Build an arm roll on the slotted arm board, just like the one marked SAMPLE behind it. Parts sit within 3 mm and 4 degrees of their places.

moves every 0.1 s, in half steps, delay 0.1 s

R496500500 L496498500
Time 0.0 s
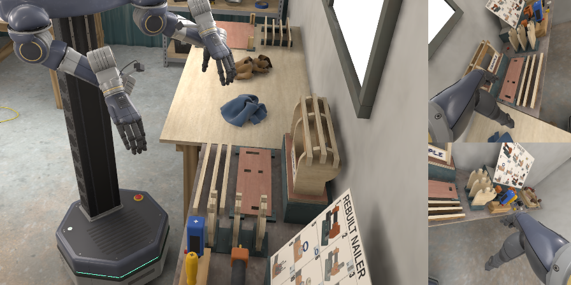C535 R445686516500600500561500421096t515488623i521606624m504606625r487607622l472604602e423684592 L505675597500600500439500579096t515512623i521394624m504394625r487393622l472396602e506676674

B501499503
B502496510
R498498500 B504493519
B506490528
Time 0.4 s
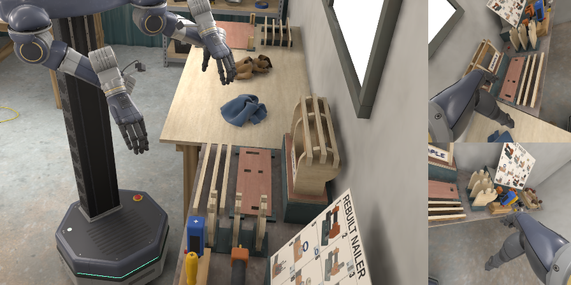C535 R447686517500600500562500422096t515488623i521606624m504606625r487607622l472604602e423685592 L505675599500600500437500578096t515512623i521394624m504394625r487393622l472396602e505675674

B508486537
B509483546
B511480553
B513478560
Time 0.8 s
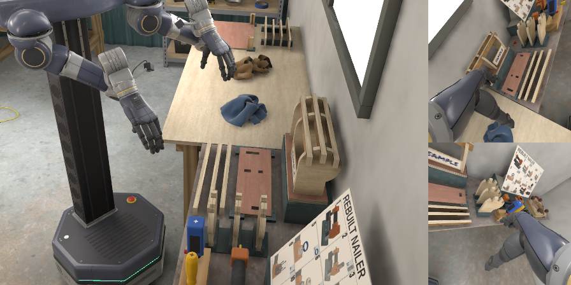C535 R458686517500600500572500430096t515488623i521606624m504606625r487607622l472604602e425684590 L505675606500600500428500570096t515512623i521394624m504394625r487393622l472396602e497675680

B515476566
B516474570
B517473574
B517473577
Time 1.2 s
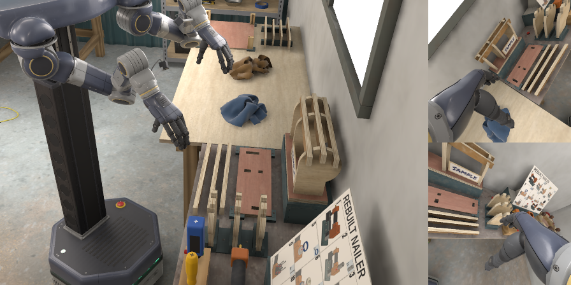C535 R475686521499600500585500447096t515488623i521606624m504606625r487607622l472604602e427684585 L503675618500600500415500553096t515512623i521394624m504394625r487393622l472396602e480675689

B518472579
B518471579
B517472578
B517473576
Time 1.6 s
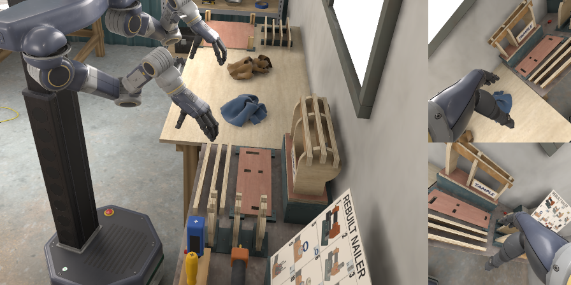C535 R494686530499600500595501469096t515488623i521606624m504606625r487607622l472604602e432684581 L497675631500600500405500531096t515512623i521394624m504394625r487393622l472396602e458675694

B517474573
B515475568
B513477563
B512479557
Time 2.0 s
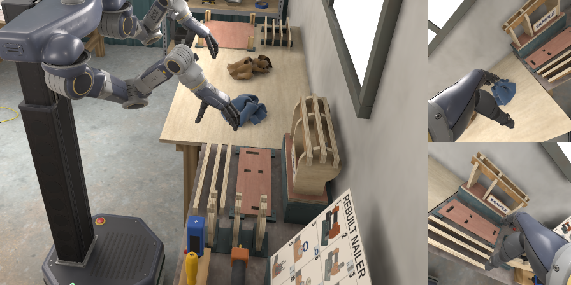C535 R509686542499600500600501491096t515488623i521606624m504606625r487607622l472604602e437684578 L490675642500600500400500509096t515512623i521394624m504394625r487393622l472396602e436676694

B511482550
B509484542
B507487533
B505491524
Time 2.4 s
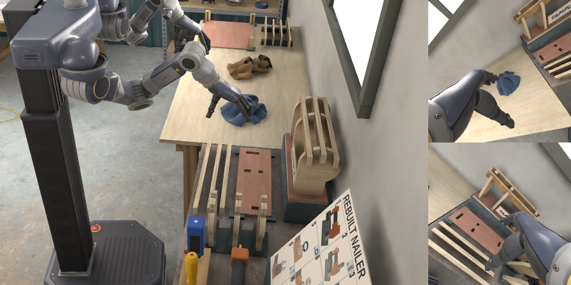C535 R516686552499600500600501505096t515488623i521606624m504606625r487607622l472604602e441684577 L483675647500600500400500494096t515512623i521394624m504394625r487393622l472396602e422676691

B503495515
hold
hold
hold
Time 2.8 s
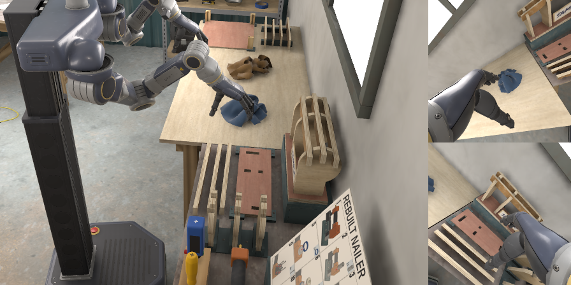C535 R518686555500600500600501509096t515488623i521606624m504606625r487607622l472604602e442684577 L482675649500600500400500491096t515512623i521394624m504394625r487393622l472396602e417676690

hold
hold
hold
R500498498
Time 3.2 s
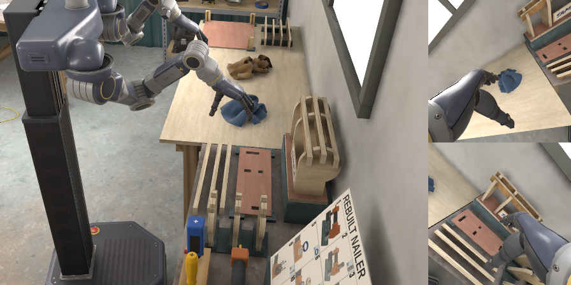C535 R518686555500600500600500509096t515488623i521606624m504606625r487607622l472604602e442684577 L482675649500600500400500491096t515512623i521394624m504394625r487393622l472396602e418675690

R500492500500498498500
R504486500497494494500
R510480497495492492500e513504493
R514474497493490491500e519504490
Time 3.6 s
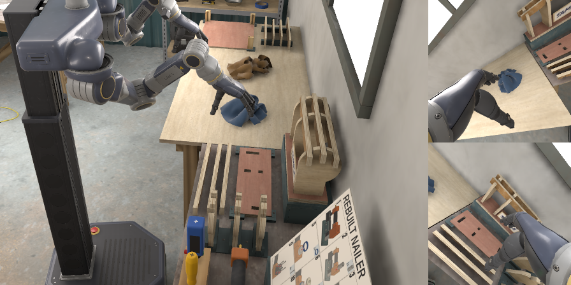C535 R519684555502600498599498512096t515488623i521606624m504606625r487607622l472604602e443684577 L482675649500600500400500491096t515512623i521394624m504394625r487393622l472396602e418675690

R516470499493488489500e519504490
R516464501491486485500e523504488
R518458500486484483500e525504486
R520452500484482481500e531502483
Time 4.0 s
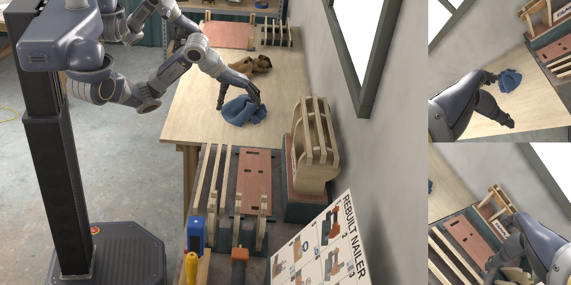C535 R524677555512599492597490522096t515488623i521606624m504606625r487607622l472604602e447685574 L482675649500600500400500491096t515512623i521394624m504394625r487393622l472396602e418676690

R520448500482480480500e534502479
R518448500478478480500e536504477
R518446502474476478500e538502472
R518444504470474479500e541502468
